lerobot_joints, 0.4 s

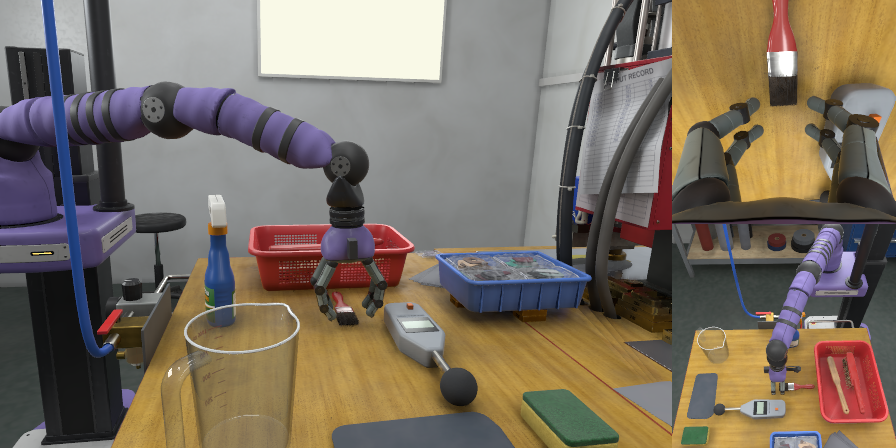R joints -67 76 -1 35 2 67 -24, 330 649 40, 0 5 -100, 0 100 5, 52, tips 19 -34 146, 18 34 147, -18 34 147, -18 -34 147. Torso joints 519. Camera 1083 500 359, -96 16 -22, 15 99 2
{"j1.pos": -67.2, "j2.pos": 75.9, "j3.pos": -0.8, "j4.pos": 34.5, "j5.pos": 2.0, "j6.pos": 66.8, "j7.pos": -23.6, "grip.pos": 41, "thumb_x.pos": 18.5, "thumb_y.pos": -34.0, "thumb_z.pos": 146.3, "index_x.pos": 18.4, "index_y.pos": 34.0, "index_z.pos": 146.6, "middle_x.pos": -18.4, "middle_y.pos": 33.7, "middle_z.pos": 146.7, "ring_x.pos": -18.4, "ring_y.pos": -34.0, "ring_z.pos": 146.7, "t1.pos": 518.5}

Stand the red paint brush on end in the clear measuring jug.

{"j1.pos": -67.1, "j2.pos": 79.2, "j3.pos": -0.7, "j4.pos": 32.3, "j5.pos": 1.9, "j6.pos": 65.6, "j7.pos": -23.6, "grip.pos": 41, "thumb_x.pos": 18.5, "thumb_y.pos": -34.1, "thumb_z.pos": 146.3, "index_x.pos": 18.4, "index_y.pos": 34.7, "index_z.pos": 146.5, "middle_x.pos": -18.4, "middle_y.pos": 34.6, "middle_z.pos": 146.6, "ring_x.pos": -18.4, "ring_y.pos": -34.2, "ring_z.pos": 146.7, "t1.pos": 518.6}
